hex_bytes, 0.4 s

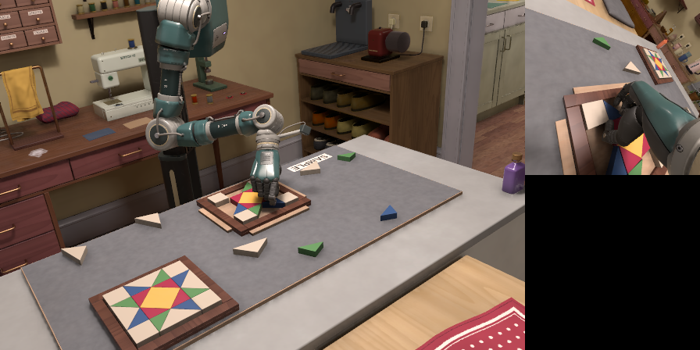R -24 633 1180, 0 100 0, -15 0 -99, 19, tips 17 23 107, 17 70 108, 7 44 71, -10 41 63, -22 40 57. Base. Camera 664, -4 42 90, 100 9 0

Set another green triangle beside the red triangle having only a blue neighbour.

85D8B77508037FF7AAC5B8017EC8018008288038007FF81B8017FE8127FD7FF80F800800800
